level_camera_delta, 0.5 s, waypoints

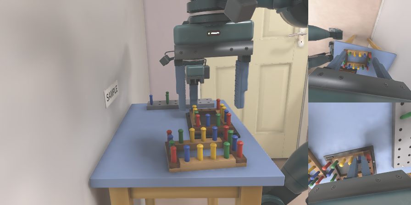R 106 207 650, -1 100 0, 7 0 100, 11. L 85 109 351, 0 100 0, -100 0 7, 80. Base. Camera 1001, -2 29 96, 100 7 0

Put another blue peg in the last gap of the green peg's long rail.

R500500500500500499515 L499501500500500500500
